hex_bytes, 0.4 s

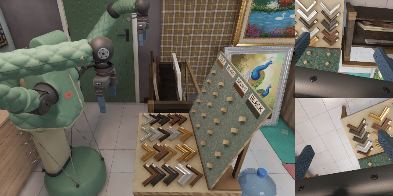R -158 436 669, 0 100 0, 17 0 99, 110. L -31 381 1277, 0 100 0, 17 0 99, 110. Base. Camera 1689, 0 54 84, 100 1 0

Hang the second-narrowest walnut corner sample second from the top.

8028057FD80080080000080280580080080080000092E3708FE
